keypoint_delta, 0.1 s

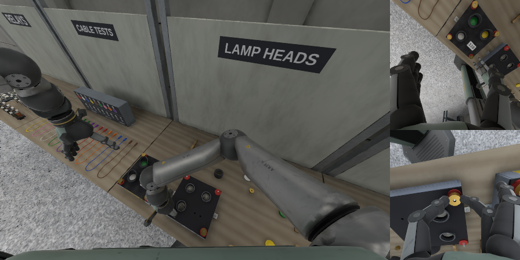R -131 719 153, 0 100 0, -86 0 52, 18, tips 0 -20 144, 23 81 144, 0 16 145, -23 87 141. L -382 412 286, 0 100 -1, 98 0 18, 126, tips 0 76 145, 23 -74 147, 0 -74 147, -23 -74 147. Base. Camera 802, 0 73 69, 100 0 0

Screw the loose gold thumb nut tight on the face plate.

R499500501487500506513500492t500528486i500497501m500460475r500500500 L500500500 B500500500
